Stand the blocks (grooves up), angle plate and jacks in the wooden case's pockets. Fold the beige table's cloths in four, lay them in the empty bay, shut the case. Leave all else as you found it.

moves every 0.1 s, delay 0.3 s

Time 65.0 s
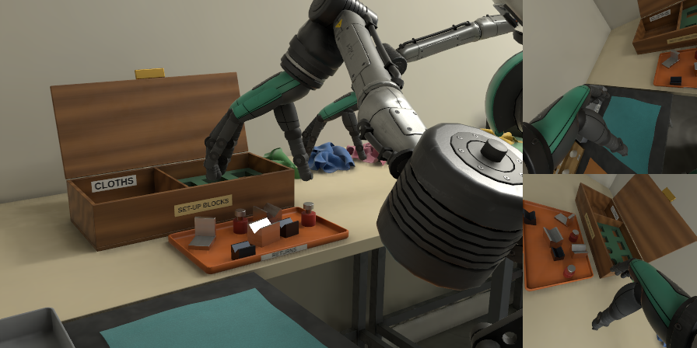C516 R538573556499600500403499524096t515488623i521606624m504606625r487607622l472604602e644505565 L501550438500600500597500477096t515512623i521394624m504394625r487393622l472396602e537534353

hold
B500500497
B501500489
B501499477
B502499465
B502499454
B503499444
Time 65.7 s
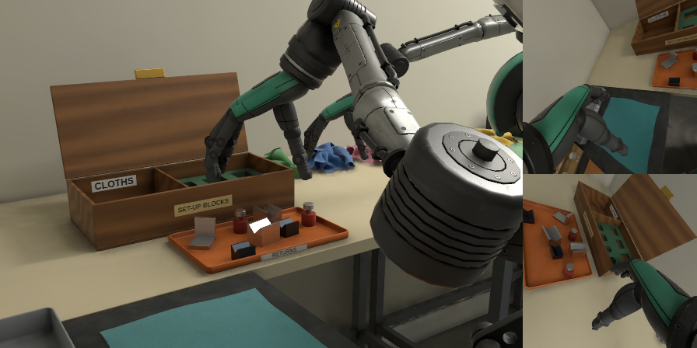C516 R541573558499600500403499525096t515488623i521606624m504606625r487607622l472604602e646505564 L501550440500600500597500475096t515512623i521394624m504394625r487393622l472396602e536534354

B503498435
B504498427
B504498421
B504498417
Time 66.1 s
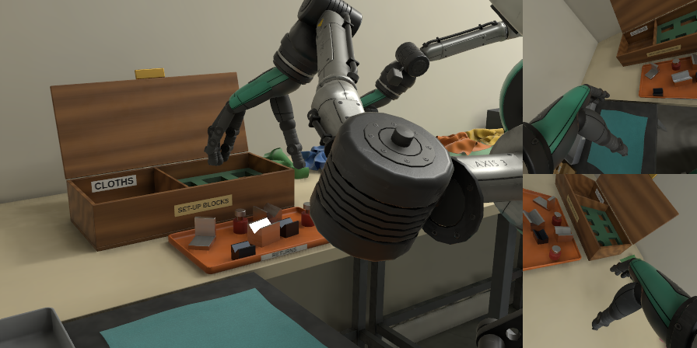C516 R556573569499600500408499538096t515488623i521606624m504606625r487607622l472604602e659505562 L500550458500600500592500462096t515512623i521394624m504394625r487393622l472396602e525534366

B504498415
B504498414
B504498416
B504498419
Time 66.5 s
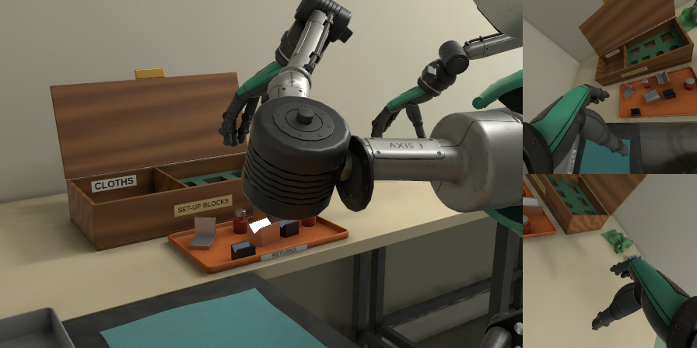C516 R583573582499600500418499558096t515488623i521606624m504606625r487607622l472604602e682505553 L505550486500600500582500443096t515512623i521394624m504394625r487393622l472396602e509534391

B504498424
B503498431
B503498439
B502499449
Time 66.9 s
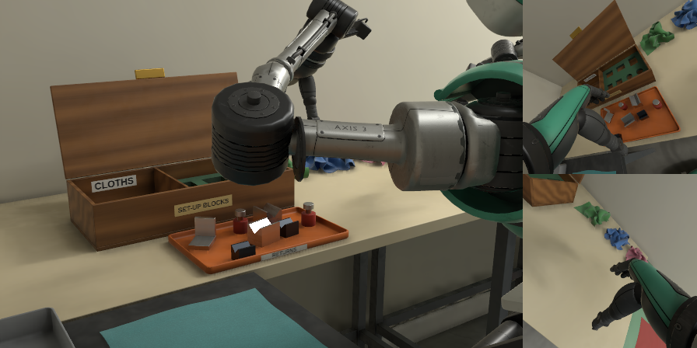C516 R614573589499600500434499575096t515488623i521606624m504606625r487607622l472604602e704505538 L516550514500600500566500425096t515512623i521394624m504394625r487393622l472396602e498534420

B502499459
B501500471
B501500483
hold
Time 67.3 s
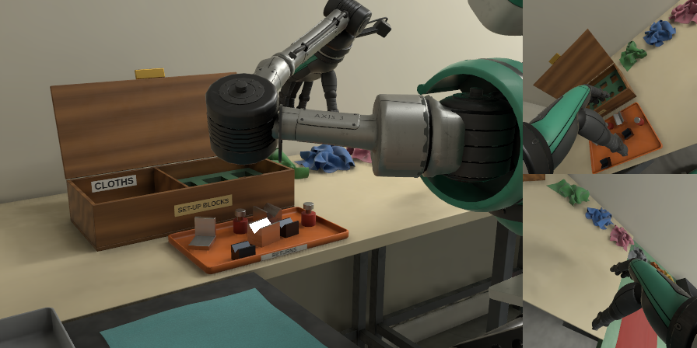C516 R637573590499600500447499585096t515488623i521606624m504606625r487607622l472604602e718505523 L528550531499600500554500416096t515512623i521394624m504394625r487393622l472396602e495534444

hold
hold
hold
hold
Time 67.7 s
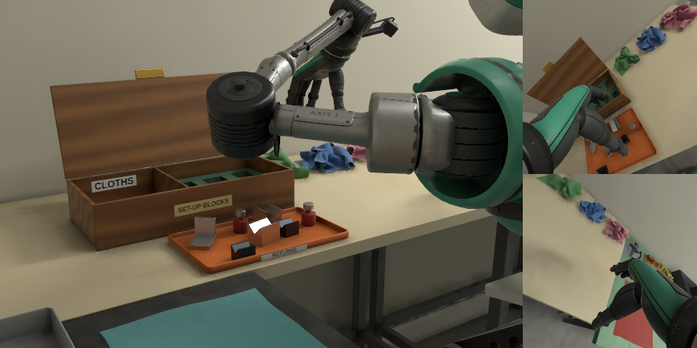C516 R642573589499600501450499587096t515488623i521606624m504606625r487607622l472604602e721505518 L531550535499600500550500413096t515512623i521394624m504394625r487393622l472396602e494534451

Li501500500r500507501l500501501
Li502500500m501500500r500533498l501518507
Li502500500m502500500r502561474l505549500
Lr502555453l507563474
Lr504531452l505544454
Lr502506472l504515459
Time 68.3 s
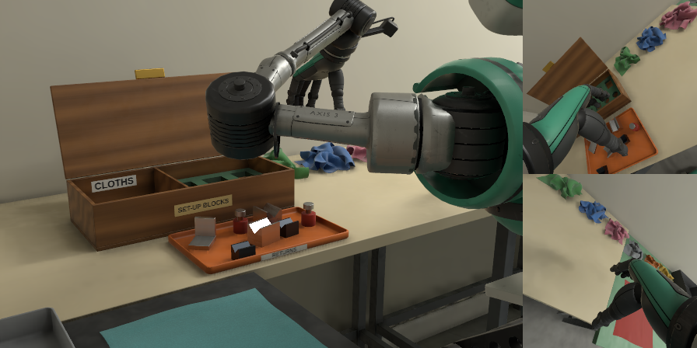C516 R642573589500600501450499587096t515488623i521606624m504606625r487607622l472604602e721505518 L531550535499600500550500413096t515512623i522395624m505394625r487415622l473407607e494534451

Lr500501491l500499481
Lr500500494l501499494
Lt500495501i501508501m500505500r500500496l501500497
L500502500t500490501i501514501m500511500
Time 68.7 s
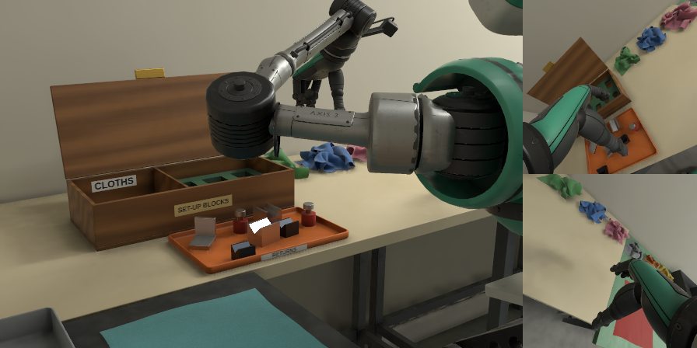C516 R642573589500600501450499587096t515488623i521606624m504606625r487607622l472604602e721505518 L531550535499600500550500413096t515512623i523394624m506394625r490460571l478461563e494534451

L499506500t500489501i500514501m500512500l500500499
L498510500t500487500i500511500m500512500
L497514500t500488500i500511500m500512500
L496519500500499500500t500487500i500511500m500512500
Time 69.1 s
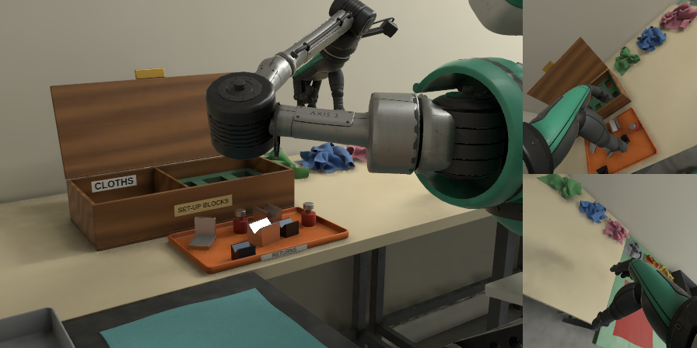C516 R642573589500600501450499587096t515488623i521606624m504606625r487607622l472604602e721505518 L531551535499600500550500413086t515505624i524406626m506401625r490460566l479461560e494534451

L495523500t500487500i500511500m500512500
L496524500t500489500i500505500m500511500
L496523500t500497500i500505500m500505500
L496523500t500498500m500504500
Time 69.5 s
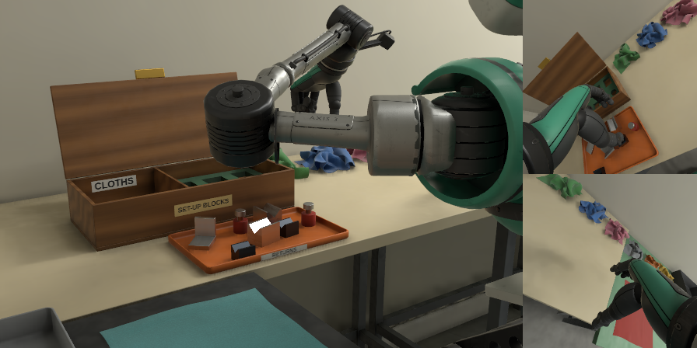C516 R642573589500600501450499587096t515488623i521606624m504606625r487607622l472604602e721505518 L530557535499600500551500414057t515490624i524419626m506416625r490460566l479461560e494536449

L495524500500499500500m500501500
L495524501t500490499i499505499m500506499r500500498l500500499
L495523500t500498500i500500499m501501500r499500500l501500500
L495523500i500499500r500500501
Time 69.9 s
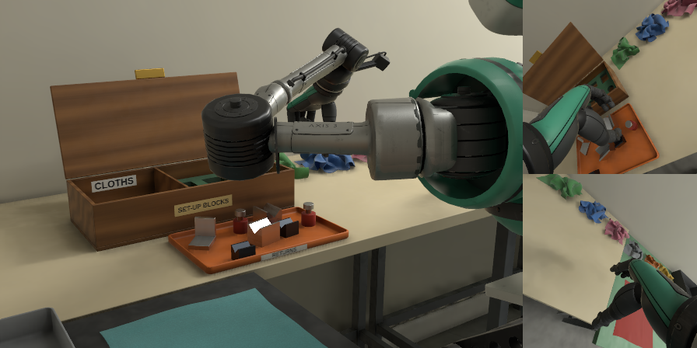C516 R642573589500600501450499587096t515488623i521606624m504606625r487607622l472604602e721505518 L528567536500600500551500414043t515483624i524425626m506425625r490460566l479461560e493540446

L496523500500499500500r500500501l500500501
L496524500m500499500e500504495
L496522500
L496518500
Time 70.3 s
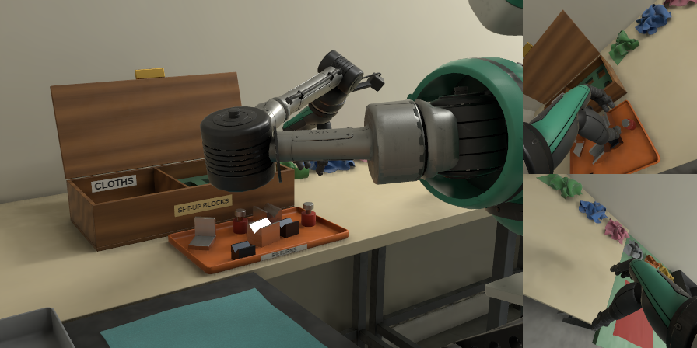C516 R642573589500600501450499587096t515488623i521606624m504606625r487607622l472604602e721505518 L526576536500600500551500414039t515480624i523426625m507426625r490460566l479461559e493544443

L497513500
L498508500
L499505500
L500502500
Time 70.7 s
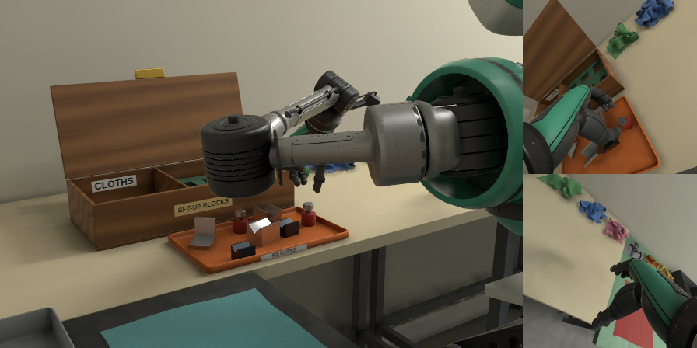C516 R642573589500600501450499587096t515488623i521606624m504606625r487607622l472604602e721505518 L525584536500600500552500415040t515481624i524426625m507426625r490460566l478461560e493546441

hold
hold
hold
hold
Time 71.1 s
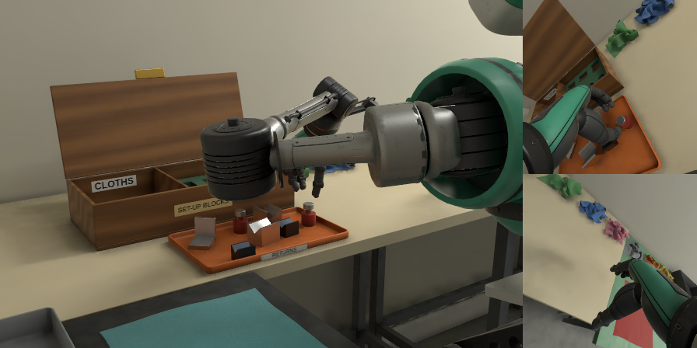C516 R642573589500600501450499587096t515488623i521606624m504606625r487607622l472604602e721505518 L524586536500600500552500415040t515481624i524426625m507426625r490460566l478461560e493547441

hold
L501499500
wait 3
L500502500t500496500i500504500m500504500
L500505500t500491498i500504499m500504499r500500499l500500499
L500510500t500498500i500502500m500502500r500500499
L501513499t500494499i500503499m500503499
L501515499t501485497i499508499m499507498r500500498l501500498
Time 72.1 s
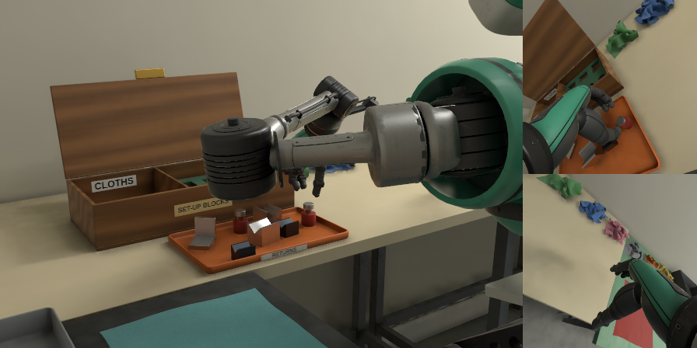C516 R642573589500600501450499587096t515488623i521606624m504606625r487607622l472604602e721505518 L524586536500600500552500415039t515480624i524426625m507427625r490460566l478461560e493547441

L501515499t500499500i500501500m500501500r500500501l501500500
L501512499t500506501m500498501r500500501
L501508499
Lt500507502l500500501
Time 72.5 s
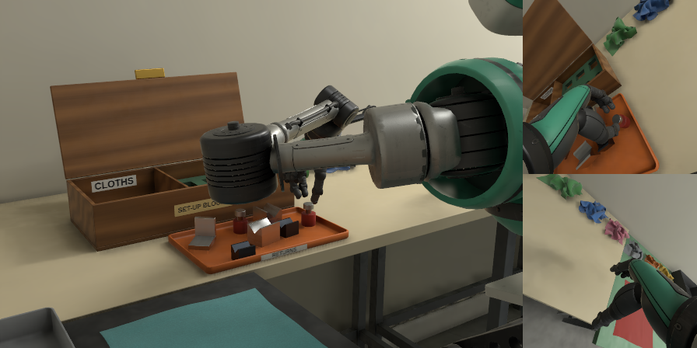C516 R642573589500600501450499587096t515488623i521606624m504606625r487607622l472604602e721505518 L525591536500600500552500414024t515471623i523432624m506432624r490460565l478461559e493548441

L500501500t500502501
hold
hold
Lt500493499i500504500m500504500
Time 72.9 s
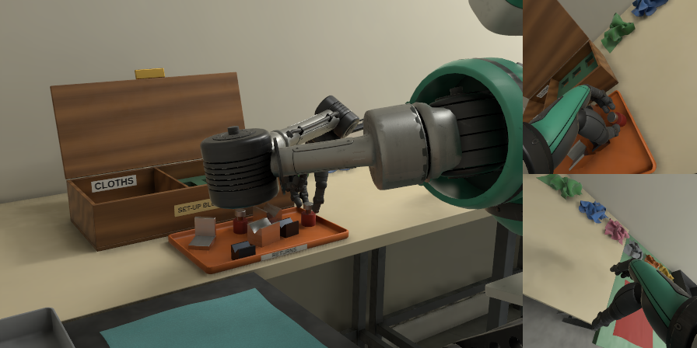C516 R642573589500600501450499587096t515488623i521606624m504606625r487607622l472604602e721505518 L525595536500600500552500415031t515477624i523430625m506430625r490460566l479461559e493550440

hold
Lm500504500
Lt500496500i500504500m500504500
Lm500504500
Lt500497500i500504500m500504500
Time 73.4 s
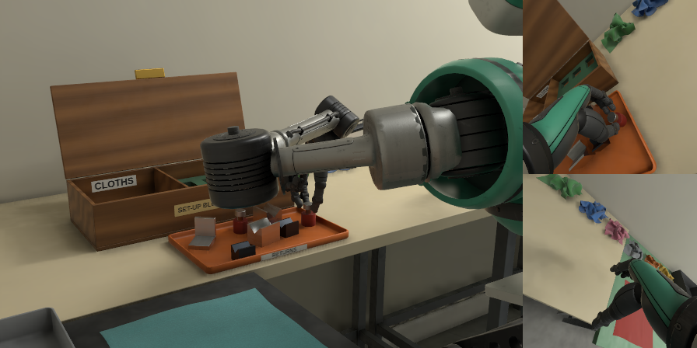C516 R642573589500600501450499587096t515488623i521606624m504606625r487607622l472604602e721505518 L525595536500600500552500415023t515472624i523434625m506433625r490460566l479461560e493550440

Lt500502500i500504500m500504500
Li500504500m500499500
Lt500495499i500501500m500502499
Lt501482495i499506498m500507497r500500498l500500498
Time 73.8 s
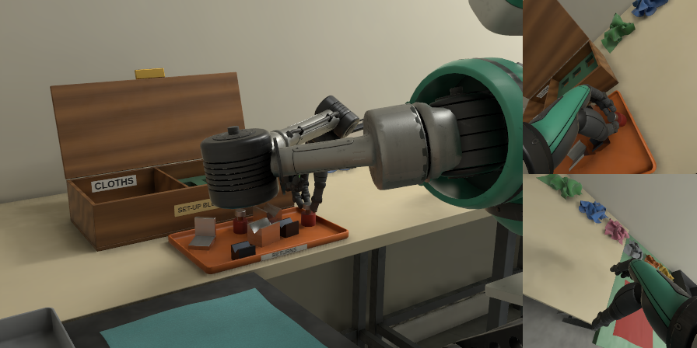C516 R642573589500600501450499587096t515488623i521606624m504606625r487607622l472604602e721505518 L525595536500600500552500415017t515470624i524437625m506437625r490460566l479461560e493550440

Lt502476493i498509497m499510496r500500497
Lt502482495i499508497m499508497l501500497
Lt502481493i498510496m499510496r500500497
Lr500500497l501499497
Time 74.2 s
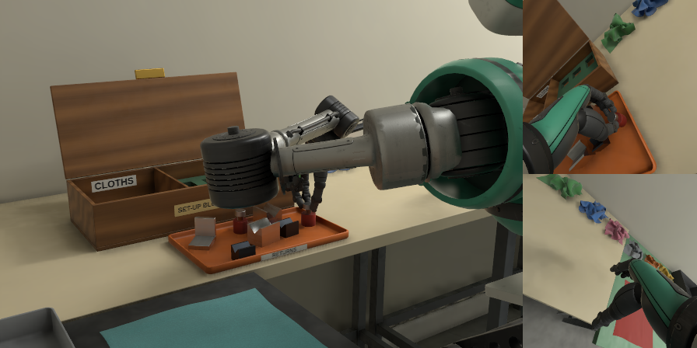C516 R642573589500600501450499587096t515488623i521606624m504606625r487607622l472604602e721505518 L525595536500600500552500415014t515468624i524439625m506439625r490460565l479461559e493550440

Lr500500497
Lr500500497l500500498
Li499509497r500500497l500500498
hold
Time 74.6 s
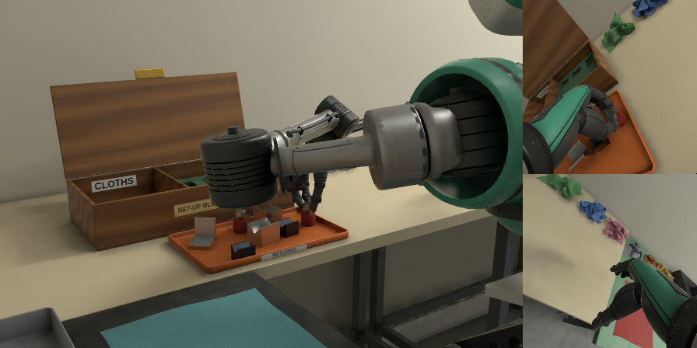C516 R642573589500600501450499587096t515488623i521606624m504606625r487607622l472604602e721505518 L525595536500600500552500415013t515467624i523440625m505439625r490460561l479460555e493550440

L500497500r500499498l500499498
L500493500
L500485500
L501478500t501482494r499499499l500499499
L501469500t501480493i498510496m500511495
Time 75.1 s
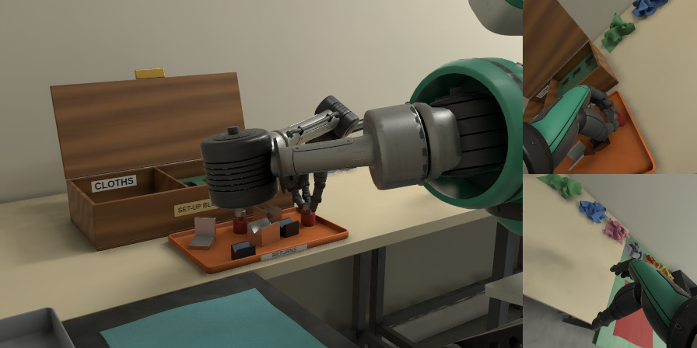C516 R642573589500600501450499587096t515488623i521606624m504606625r487607622l472604602e721505518 L525595536500600500552500415013t516467624i524440625m505439625r490460558l479460553e493550440

L501463500t501477491i498511496m500512494
L500460500t502474489i498513495m500514493r500499499e499485505
L499461501t502473489e499484506
L497465504i497513495r500498499
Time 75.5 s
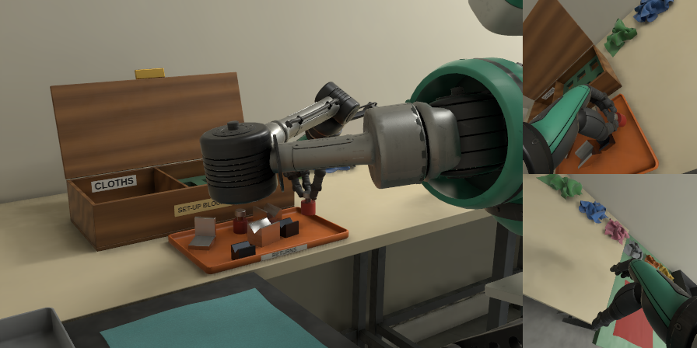C516 R642573589500600501450499587096t515488623i521606624m504606625r487607622l472604602e721505518 L525587536500600500552500415013t515467624i524440625m505439625r490459557l478458551e493547441

L494472509
L489481517
L485489524
L482496529
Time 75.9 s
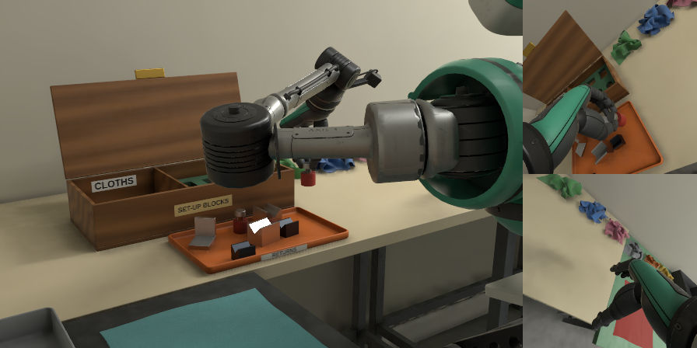C516 R642573589500600501450499587096t515488623i521606624m504606625r487607622l472604602e721506518 L524572536500600500552500415012t515467624i524441625m506439625r490458556l478458551e493542444

L480498531
L479499532
L479499532501499500500
L479499533e506497520
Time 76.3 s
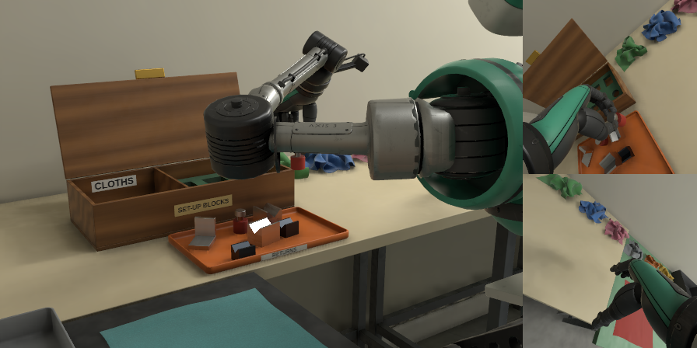C516 R642573589500600501450499587096t515488623i521606624m504606625r487607622l472604602e721506518 L519567545500600499552499415013t515467624i523440625m506439625r490457556l478458551e494541450

L479500532
L481503529
L484509525
L488517518
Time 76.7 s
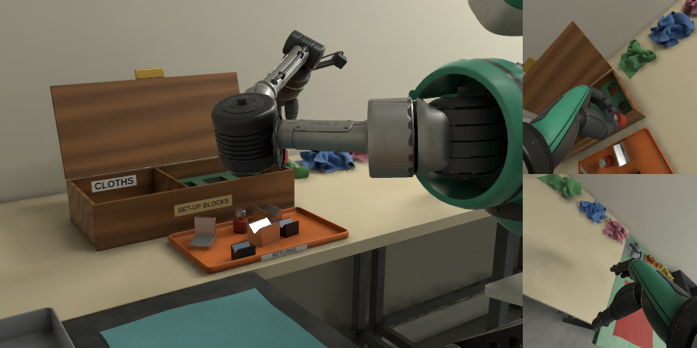C516 R642573589500600501450499587096t515488623i521606624m504606625r487607622l472604602e721505518 L511567558501600499552499415013t515467624i523440625m506439625r490457556l478458551e496541459

L493524511
L497527504
L499524500
L500517499
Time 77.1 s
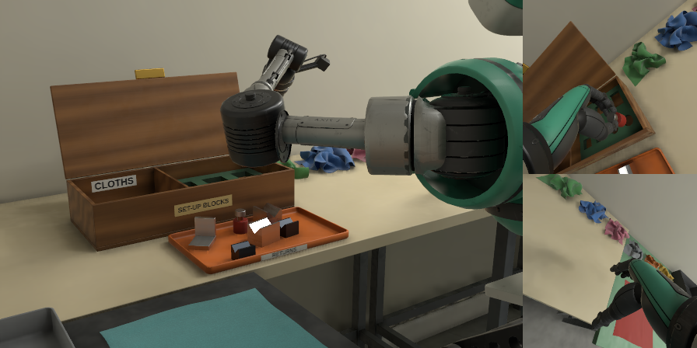C516 R642573590500600501450499587096t515488623i521606624m504606625r487607622l472604602e721505518 L504570569500600499552499415013t515467624i523440625m506439625r490457556l478458551e499542466

L500510499
L500504500
hold
hold
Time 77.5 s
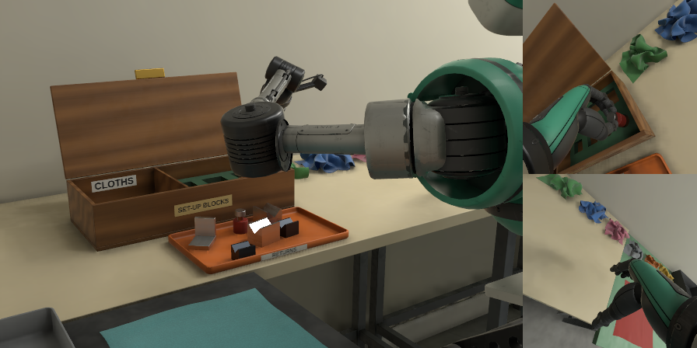C516 R642573589500600501450499587096t515488623i521606624m504606625r487607622l472604602e721505518 L503580570500600499553499415013t515467624i523440625m506439625r490457556l478458551e499546466

hold
L501499500
L501500501
L501501501
L500502501
L500503500
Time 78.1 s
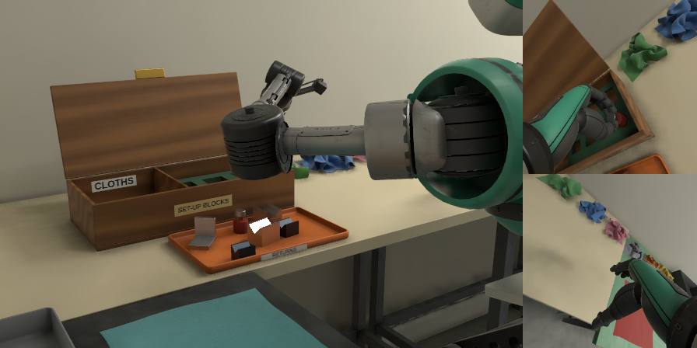C516 R642573590500600501450499587096t515488623i521606624m504606625r487607622l472604602e721505518 L503581570500600500553500415013t515467624i523440625m506439625r490457556l478458551e499546465

L500504500
L500504500
L500504500
L501504499e499498499
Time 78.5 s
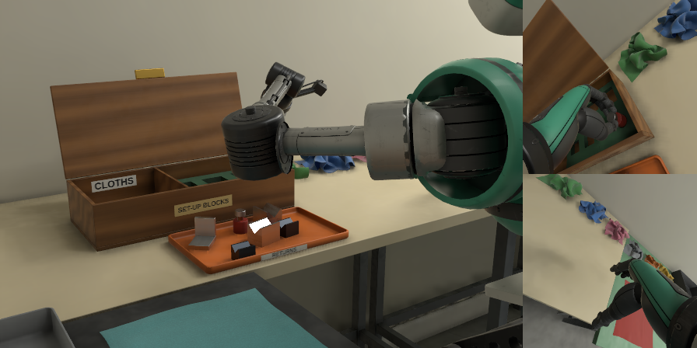C516 R642573590500600501450499587096t515488623i521606624m504606625r487607622l472604602e721505518 L503582570500600500552500415013t515467624i523440625m506439625r490457556l478458551e499547466

L501504499
L500503500
L500503500
L500503500
